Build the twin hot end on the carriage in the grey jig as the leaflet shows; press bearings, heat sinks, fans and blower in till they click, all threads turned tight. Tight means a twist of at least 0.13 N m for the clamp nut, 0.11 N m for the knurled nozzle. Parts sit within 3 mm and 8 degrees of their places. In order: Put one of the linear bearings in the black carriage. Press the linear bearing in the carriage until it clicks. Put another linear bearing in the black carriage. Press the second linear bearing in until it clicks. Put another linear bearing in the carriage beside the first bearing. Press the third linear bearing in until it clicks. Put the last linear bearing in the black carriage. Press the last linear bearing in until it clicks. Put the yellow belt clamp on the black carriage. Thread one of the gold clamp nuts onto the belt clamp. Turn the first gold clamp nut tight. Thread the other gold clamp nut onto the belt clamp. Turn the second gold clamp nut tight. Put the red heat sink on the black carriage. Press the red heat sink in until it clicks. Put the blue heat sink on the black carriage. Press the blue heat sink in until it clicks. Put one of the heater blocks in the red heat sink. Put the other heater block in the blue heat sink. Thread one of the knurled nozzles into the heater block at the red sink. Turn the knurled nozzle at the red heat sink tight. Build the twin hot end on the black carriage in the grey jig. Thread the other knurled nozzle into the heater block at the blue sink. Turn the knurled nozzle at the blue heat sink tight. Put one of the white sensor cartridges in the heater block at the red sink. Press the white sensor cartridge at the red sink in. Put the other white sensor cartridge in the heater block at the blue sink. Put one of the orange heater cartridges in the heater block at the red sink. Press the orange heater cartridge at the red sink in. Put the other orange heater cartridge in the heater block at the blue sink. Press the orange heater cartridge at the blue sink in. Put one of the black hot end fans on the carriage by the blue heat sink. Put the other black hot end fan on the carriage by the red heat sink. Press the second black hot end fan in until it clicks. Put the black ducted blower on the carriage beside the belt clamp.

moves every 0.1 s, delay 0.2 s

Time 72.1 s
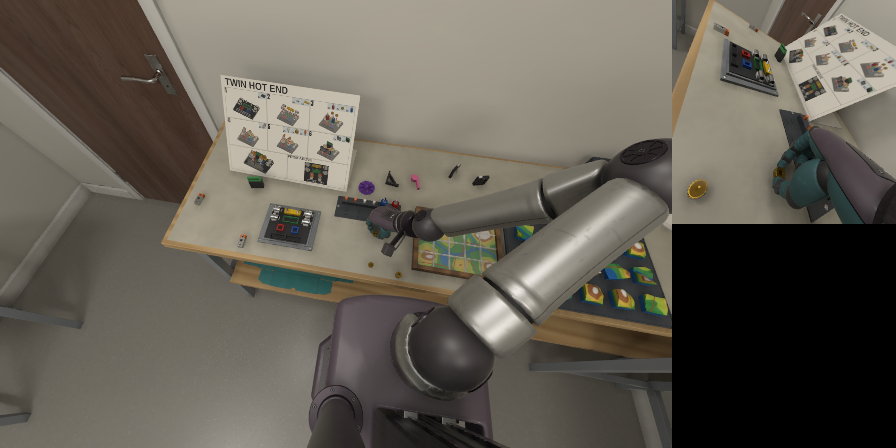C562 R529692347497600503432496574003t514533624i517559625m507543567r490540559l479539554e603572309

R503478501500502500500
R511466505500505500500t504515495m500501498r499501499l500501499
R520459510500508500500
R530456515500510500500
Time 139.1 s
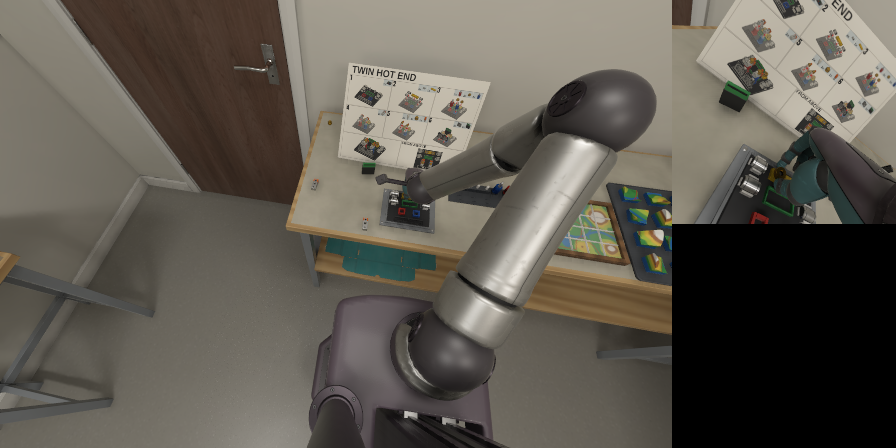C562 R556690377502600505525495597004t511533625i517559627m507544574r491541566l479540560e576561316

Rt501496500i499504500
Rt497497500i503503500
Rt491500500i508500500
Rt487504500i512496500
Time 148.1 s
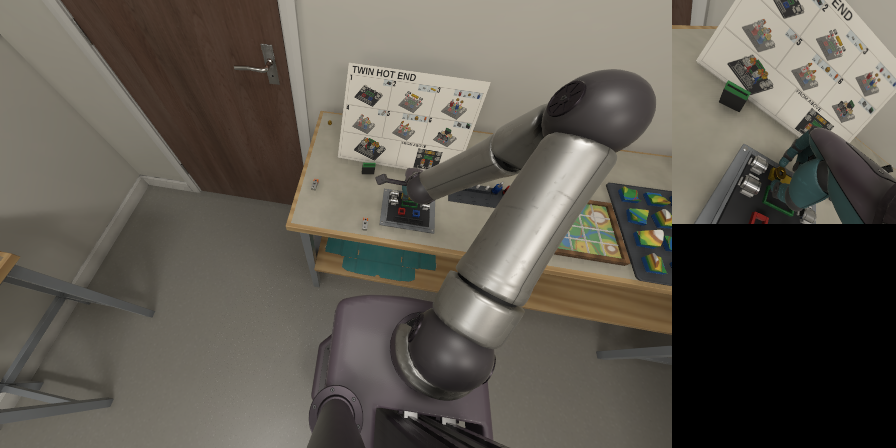C562 R556690377502600505525495597011t515529624i515565626m506544574r490540567l479540560e576562317

R501500499500479500500
R500500499500478500500
R500499499500478500500
R500499499500477500500
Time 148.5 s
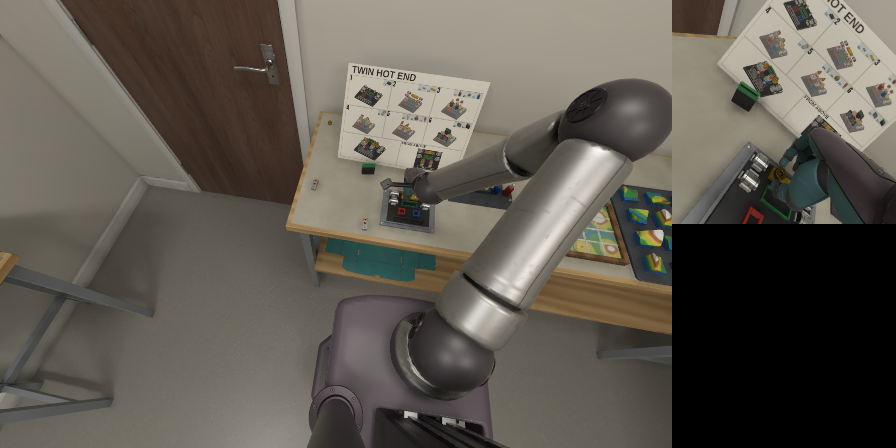C562 R556691377501600505507495600011t515529624i515565626m506544575r490540567l479540560e582563314

R501499499500477501500
R501500499500478501500
R501500499500478501500
R500499499500478500500
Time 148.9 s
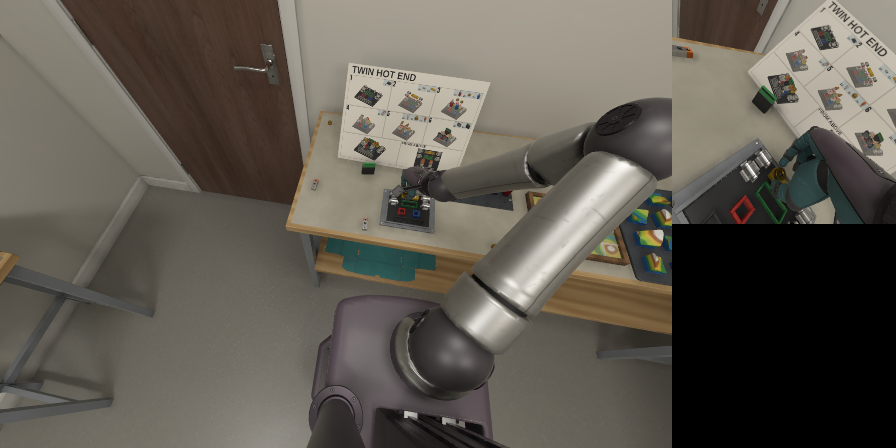C562 R555690377500600505479495598011t515529624i515565626m506544575r490540567l479540560e591566309

R500499499500478500500
R500499499500482500500
hold
hold
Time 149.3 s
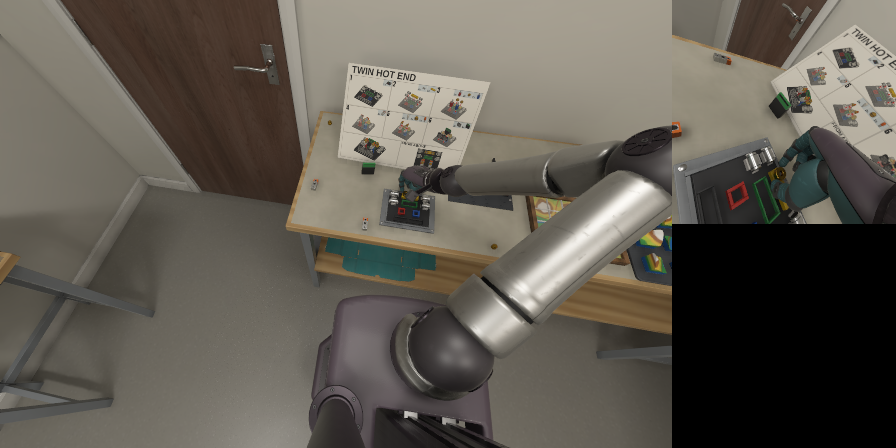C562 R555691377498600504453496588011t515529624i515565626m506544575r490540567l479540560e600572304

hold
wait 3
Rt500505500i500494500
hold
Ri501494500
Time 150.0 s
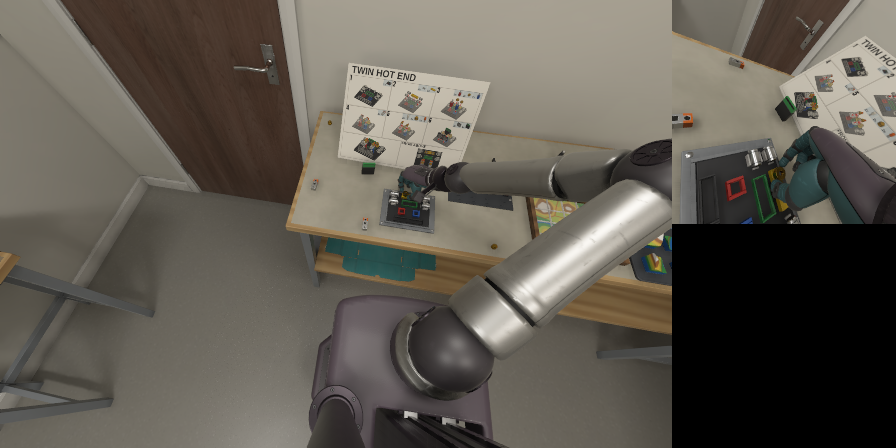C562 R556690377498600504445495584011t515529624i515565626m506544575r490540567l479540560e603574303

R501499499t500501500i500498500
Rt500505499i501494498m500500499r500500499l500500499
Rt500509497i501490496m500500497r500500497l500500497
R500500499t500507498i501492497
Rt500504499i501495499m500500497r500500497
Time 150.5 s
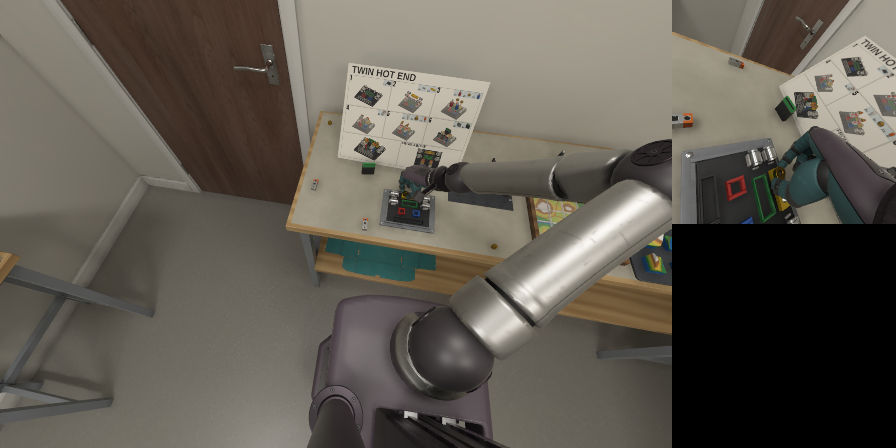C562 R556690377498600504445495584005t515532625i516560626m506544574r490540566l479540559e603574303

Rt500503499i501496499m500500497r500500497l500500498
Rm500500497l500500498
Rm500500497r500501498l500501498
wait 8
Rt500502499i500498499
Rt500499500i500499500
Rt500498500i500502500
Rt500496500i500504500
hold
Rt500498500
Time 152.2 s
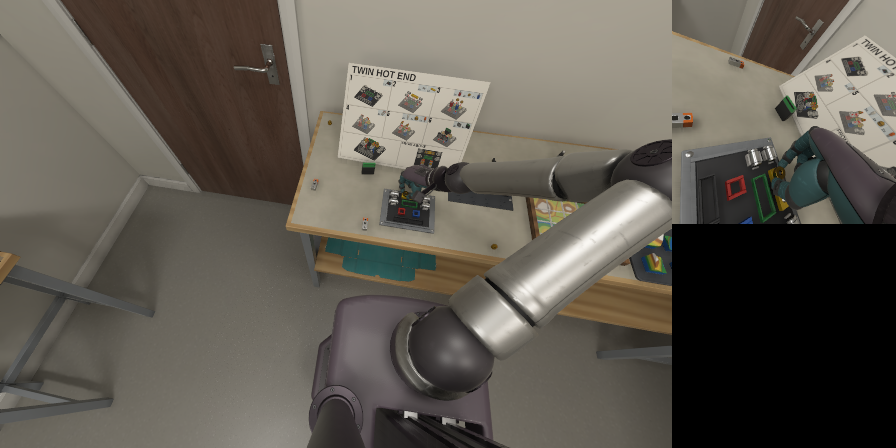C562 R556691377498600504446495584007t515531624i516561626m506544568r490541561l478541555e603574303

Ri499502500m500500502r500500502l500500502
hold
Rm500500502r500501503
Rm500500502r500500502l500500502
R499499499501503500500m500500502r500500502
R499499499501510500500m500500502r500500502
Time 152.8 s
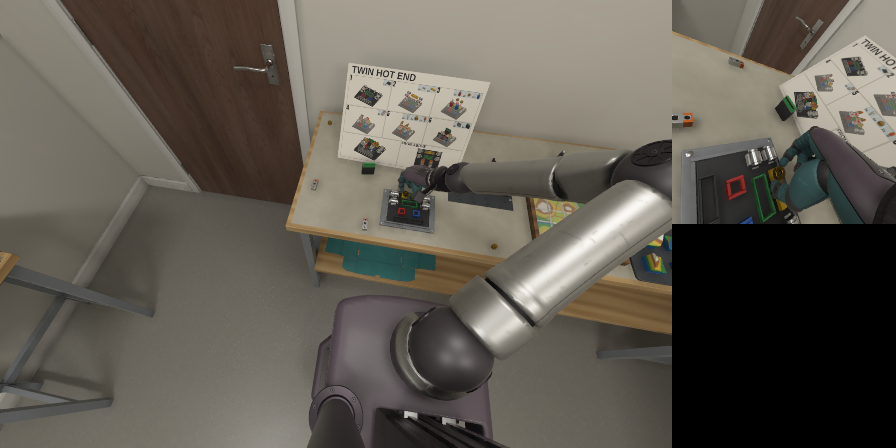C562 R556691377498600504445495584012t515528624i515565626m506544570r490541563l478541556e603574303

R500499499500512500500m500500502r500500502
R500499499m500500502l501499501
hold
Rm500500502
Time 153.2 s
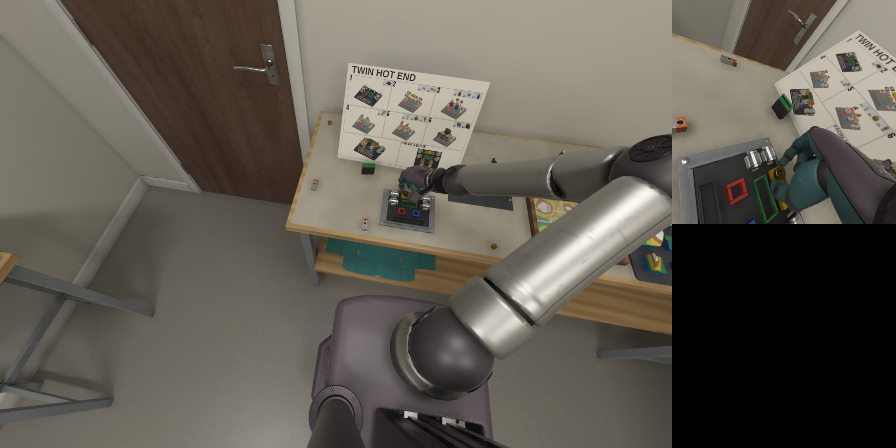C562 R556690377498600505453495588012t515528624i515566626m506544572r490541565l478541558e601572304

Rl500499501
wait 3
R499499500
hold
hold
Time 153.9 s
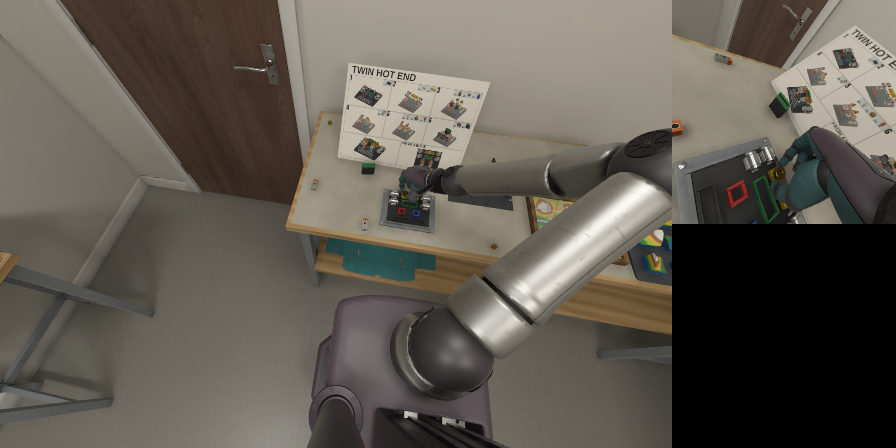C562 R556690377498600504455495589012t515528624i515566626m506544574r490541566l478539560e600571304

hold
Rt500504500i501494500
R500499498
Ri500494500
Rt500504500i500494500
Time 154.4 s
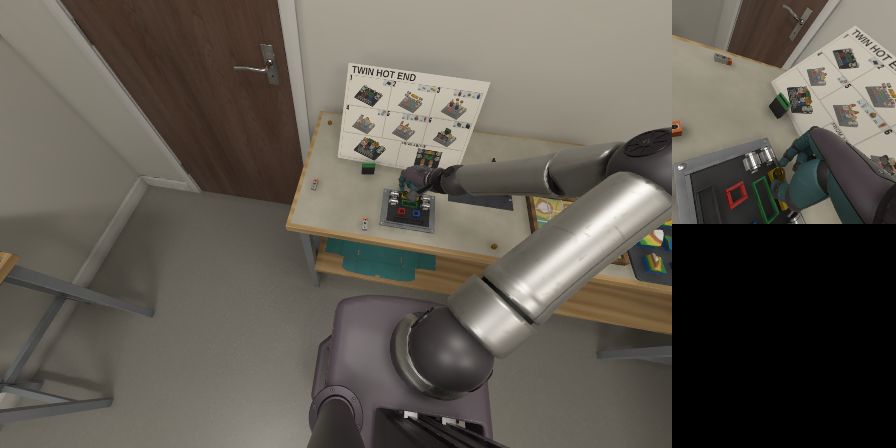C562 R556690377498600504455495589009t515530624i516563626m506544575r490541566l478539560e600571304

Ri500499499
Rt500501500i501495499
Rt500505498i501492497m500500498r500500498l501501498
Rt500507498i501489497m500500497r500500497
Rm500500497l501501497
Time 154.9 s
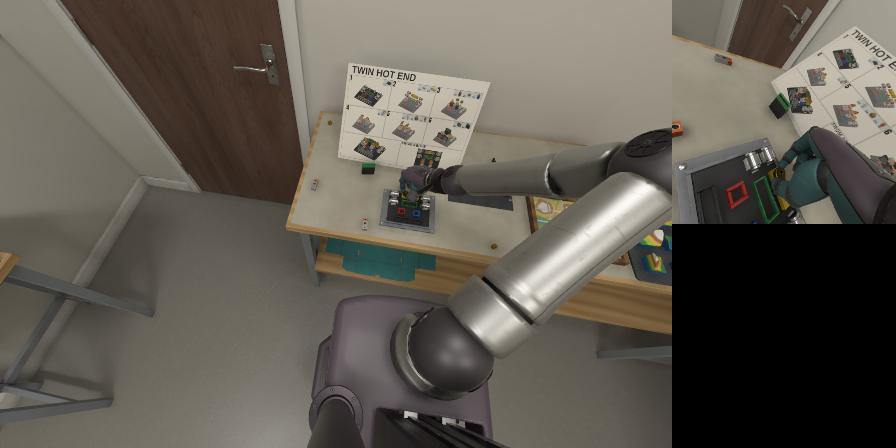C562 R556690377498600504455495589005t515532624i516560626m506544574r490541565l479539559e600571304

Rt501508498i502489497m500500497r500500497
Rm500500497r500500497l501500498
Rm500500497l500500498
Rm500500497r500500497l500500498
hold
Rt501512496i502486495m500500497r500501497l500501498
Rt503525490i505473488m500500497
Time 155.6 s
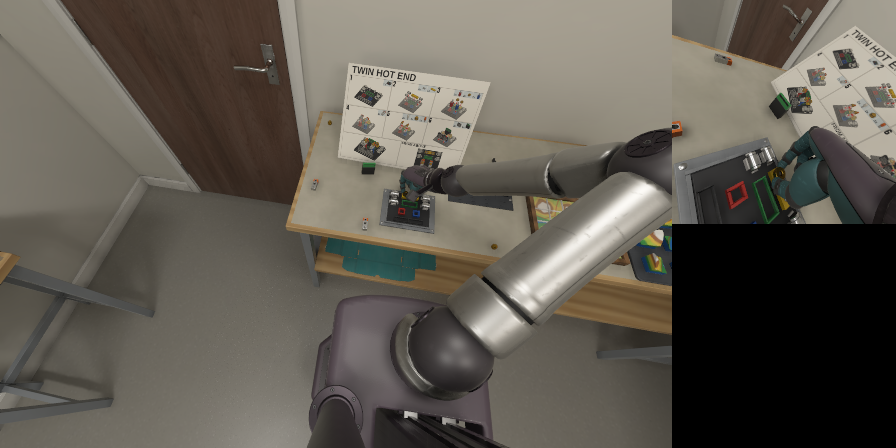C562 R556690377498600504455495589005t515532624i516559626m506544568r490541560l479540555e600571304

R500500499500501500500t505538481i508461477m500500497
R501499499500502500500t506540478i509459473r500501498l500501499
R501499499500505500500t506540478i509459473m500500498l500501498
R500499499500511500500
R500499499500517500500m500501498r499501499
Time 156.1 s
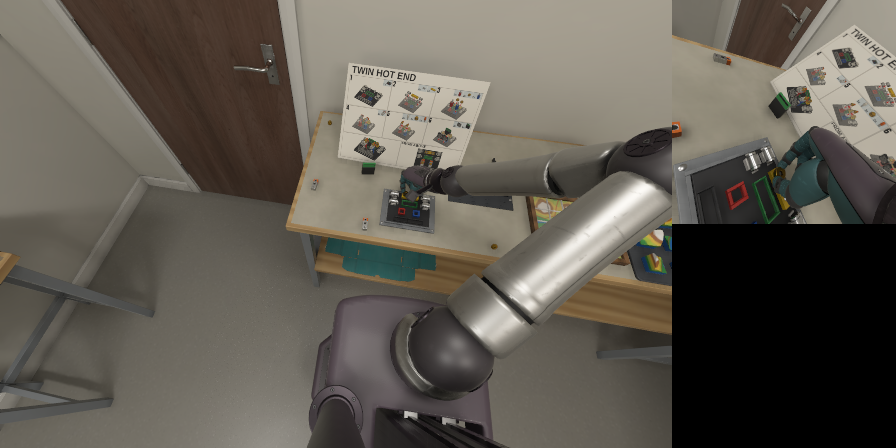C562 R556690377498600504456495590003t515534624i516558626m506544565r490542558l478541553e600571304

R500499499501520500500
R500499499501521500500
R500499499500522500500e473488514
R500499499500522499500
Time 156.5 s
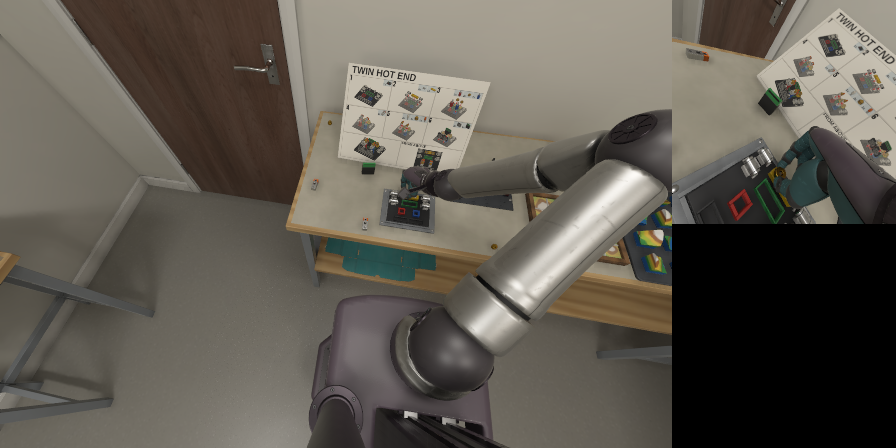C562 R556690377499600505475495597003t513534623i516558626m506545563r490543556l478542551e594567307

R501499499500522499500t511540478
R501499499500522499500
R501499499500522500500
R501499498500522500500
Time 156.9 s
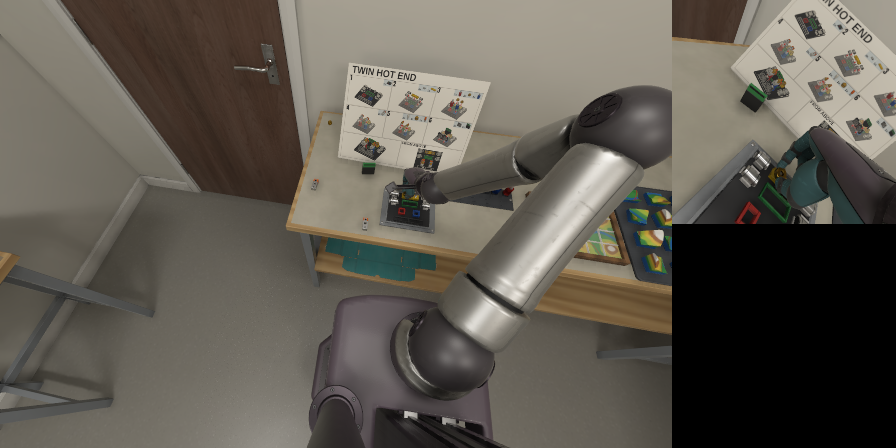C562 R556690377500600505499495600002t511535623i517558625m506545563r490543556l478542551e585563312

R501499498500521500500
R500499499500521499500e477498511
R500499499500522499500
R500499499500522500500
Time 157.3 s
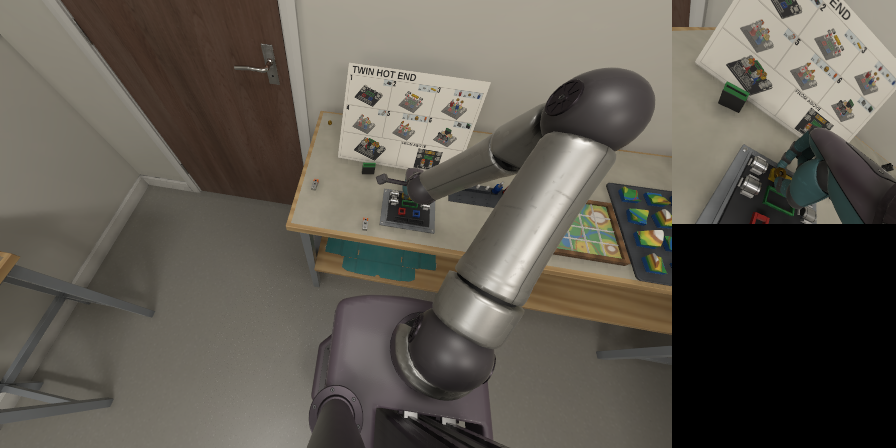C562 R556690377501600505529495596003t512534623i517558625m506545563r490543556l478542551e575561316

R501499499500520500500t513540478i509459475
R501499498500518500500
R501499498500517500500
R500499499500516500500
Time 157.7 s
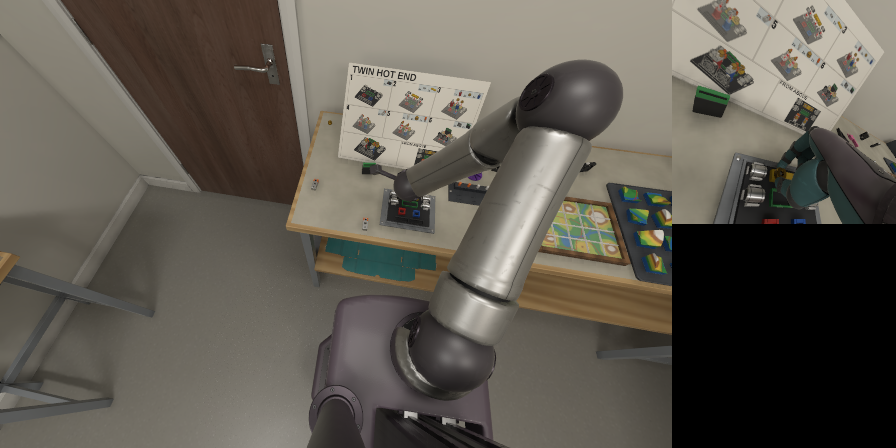C562 R556690377503600505553494585003t512534623i517558626m506545563r490543556l478542551e569561320

R500499499499514500500
R500499499499512500500
R501499499500508500500
hold
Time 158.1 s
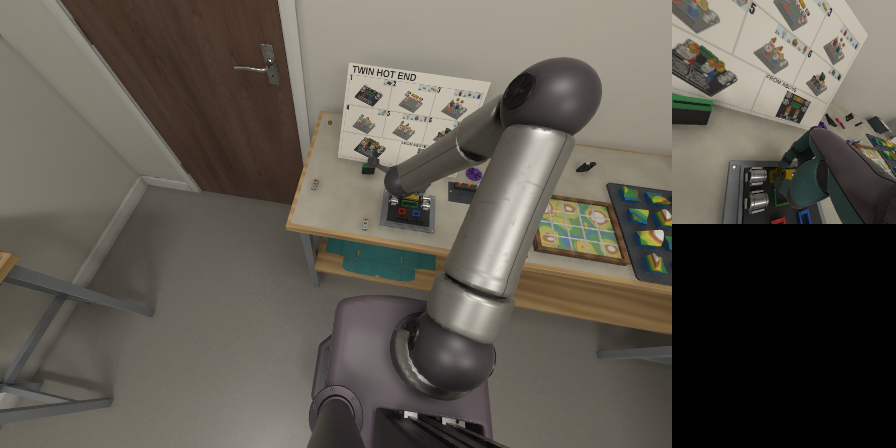C562 R556690377504600504568495573003t513534623i516559626m506545563r490543556l478542551e564562322

hold
Rt514540477
hold
Rt511532485i506467483
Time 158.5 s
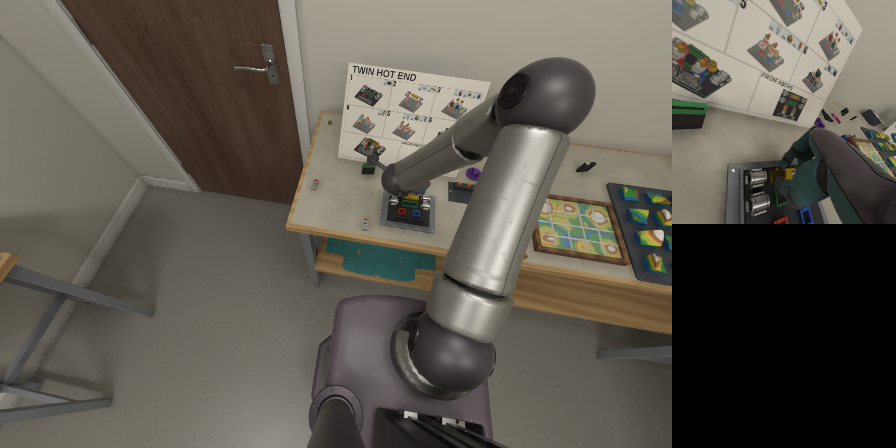C562 R556690377504600504571495570003t512534623i516559626m506545563r490543556l478542551e563562323

Rt504511497i502488496
Rt499499500i500501500
Rt499497500i499503500
Rt500496500i499505500
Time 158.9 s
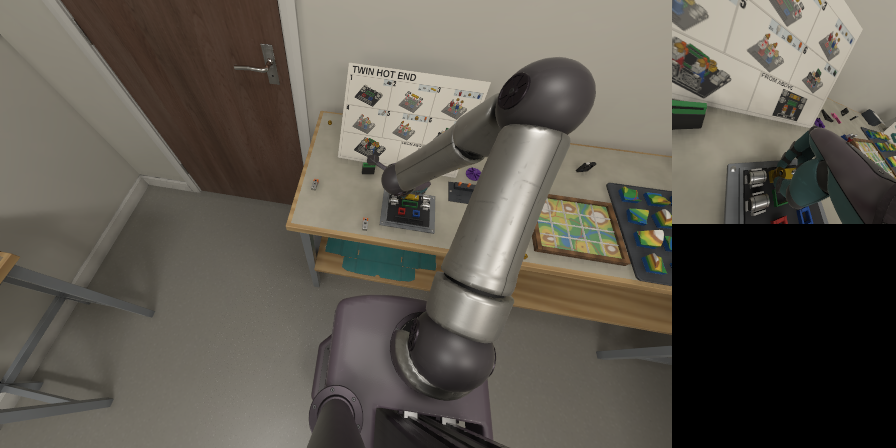C562 R556690377504600504571495570004t513533624i517559626m506545563r490543556l478542551e563562323

Rt502494500i499506499m500498504r500499502l501498502
Rt503496500i499505499m500499504r500498506l500499502
Ri499502500m500500506r500499504l501498506
Rt501500500m500500503r500499503l500499503
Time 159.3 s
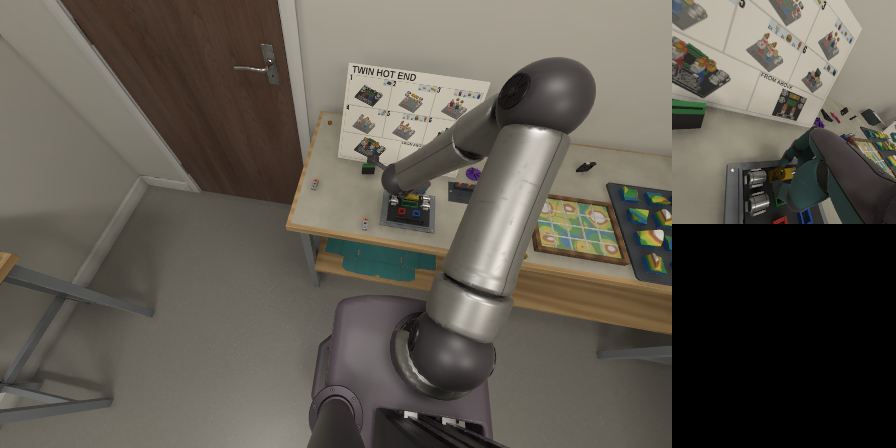C562 R556690377504600504571495570012t513528624i516565625m506544564r490542557l478541552e563562323

Ri500499500m500498505r500500502l501498504
Rt500501501m500498504l501499503
Rm500499504r500500502
Rr500500502
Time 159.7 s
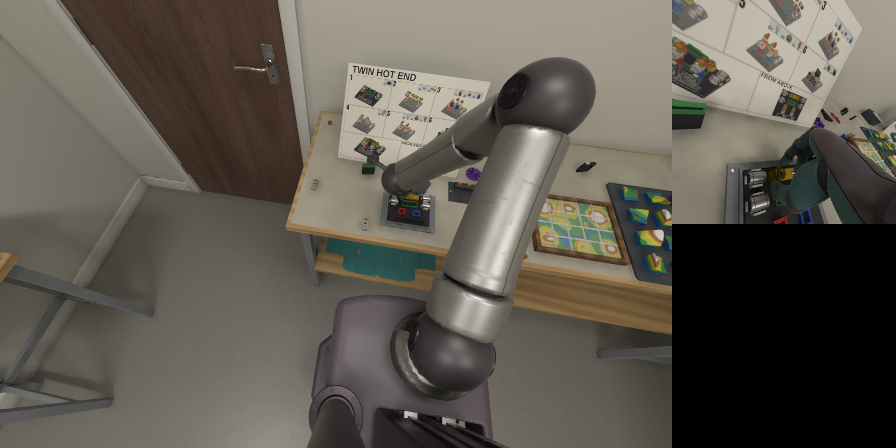C562 R556690377504600504571495570013t515527624i515566626m507544569r490541561l478539556e563562323

Rm500501502r500500502l500500501
Rr500500502
hold
hold
R501500498r500500501
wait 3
R501488498500499500500t501496500i500503500
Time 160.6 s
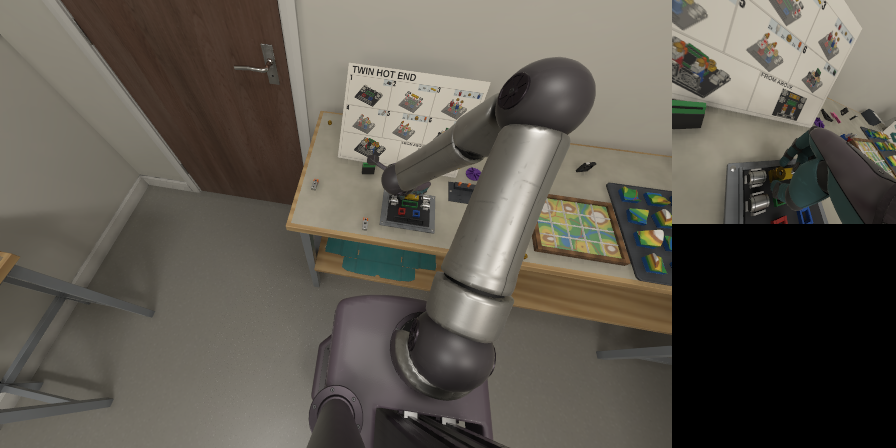C562 R556690377504600504571495570012t515528625i515566625m507543574r490541566l479539559e563562323

R505477497500497500500
R518471489500491500500t500497500i500503500
R532474481500485500500e521472463
R545483472500481500500e532477460
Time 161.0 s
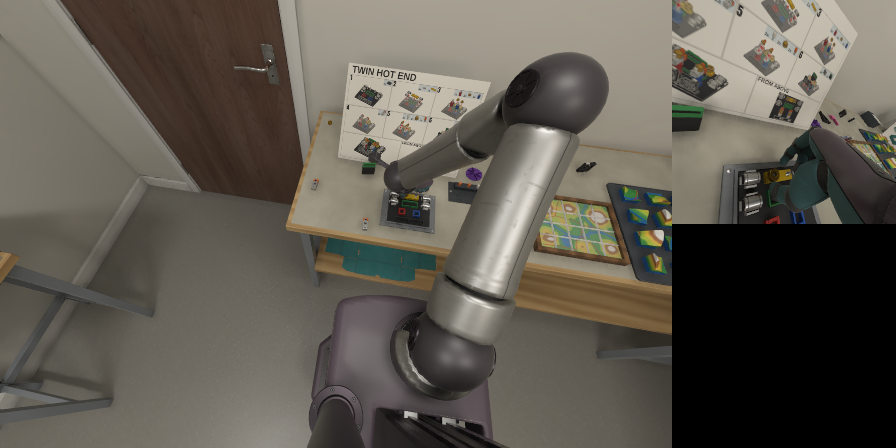C562 R557686376504600504570495571016t515525625i515568625m507543574r490541566l479539559e563559320

R551491468500479500500e541485459
R553497466499478500500e548493457
R553500466499478501500
R552500466499478501500
